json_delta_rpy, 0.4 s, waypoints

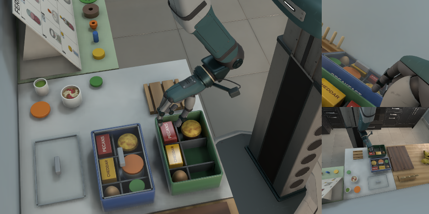R 428 82 93, 42 22 -88, 91 -7 42, 24, tips 15 20 124, 15 74 125, 6 44 74. Camera 725 746 1076, -24 -57 -78, -93 38 0

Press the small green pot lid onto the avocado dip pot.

{"arm": {"position": {"x": 0.1, "y": 0.4, "z": 5.6}, "thumb": {"thumb_x": -0.1, "thumb_y": 0.8, "thumb_z": 0.0}, "index": {"index_x": -0.1, "index_y": 0.0, "index_z": 0.0}, "middle": {"middle_x": 0.0, "middle_y": 0.2, "middle_z": 0.0}}}
